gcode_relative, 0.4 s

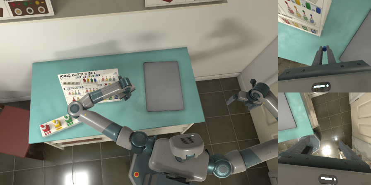R 480 -319 320, 0 0 -100, 0 -100 0, 128. L 401 419 119, 0 0 -100, 78 -62 0, 18. Base. Camera -121 212 1659, 36 8 -93, 27 -96 2

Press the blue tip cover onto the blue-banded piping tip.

T2 G91 G1 X-51.0 Y82.7 Z15.9 A0.0 B0.0 C0.0 S0.0
